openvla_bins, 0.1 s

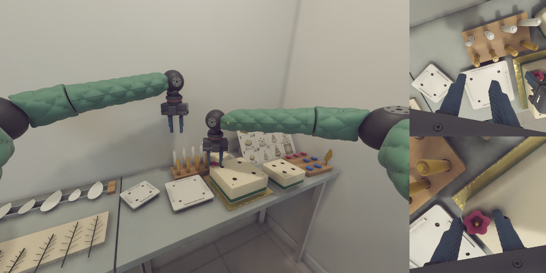R 46 125 713, 0 94 35, 100 0 1, 44. L -129 -30 693, 0 94 35, 100 3 -8, 34. Base. Head 4 20. Camera 467, 0 -94 -35

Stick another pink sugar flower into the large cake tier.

130 119 125 128 128 128 101 128 128 128 128 128 128 78 128 128 128 128 128
